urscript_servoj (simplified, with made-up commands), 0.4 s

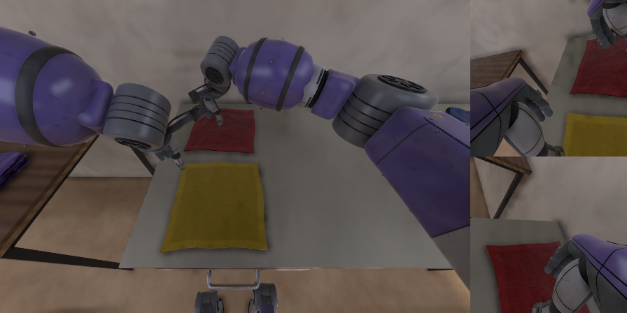R joints 111 11 -82 77 58 -70 29, 607 70 927, 3 -17 -99, 80 60 -8, 49, tips 15 15 124, 21 78 125, 4 79 125, -13 79 121. L joints 144 44 -122 136 64 -85 136, 434 161 928, 0 -12 -99, -76 -65 8, 48, tips 15 -15 124, 21 -78 125, 4 -78 125, -13 -79 122. Torso joints 390. Base. Head 0 52. Camera 175 0 1263, 62 0 -78, 0 -100 0
right: servoj([1.9426, 0.1858, -1.4335, 1.3501, 1.0100, -1.2160, 0.5036])
right: rq_move(126)
right: set_thumb([0.015, 0.015, 0.124])
right: set_index([0.021, 0.078, 0.125])
right: set_middle([0.004, 0.079, 0.125])
right: set_ring([-0.013, 0.079, 0.121])
left: servoj([2.5106, 0.7699, -2.1375, 2.3694, 1.1134, -1.4909, 2.3664])
left: rq_move(127)
left: set_thumb([0.015, -0.015, 0.124])
left: set_index([0.021, -0.078, 0.125])
left: set_middle([0.004, -0.078, 0.125])
left: set_ring([-0.013, -0.079, 0.122])
set_torso([0.390])
set_base([0.000, 0.000, 0.0000])
set_head([0.0015, 0.9010])

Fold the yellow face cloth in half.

right: servoj([1.9421, 0.1858, -1.4333, 1.3480, 1.0108, -1.2147, 0.5017])
right: set_thumb([0.015, 0.014, 0.124])
left: servoj([2.5100, 0.7685, -2.1374, 2.3672, 1.1139, -1.4906, 2.3658])
left: set_ring([-0.013, -0.078, 0.122])
set_base([-0.002, 0.024, -0.0001])
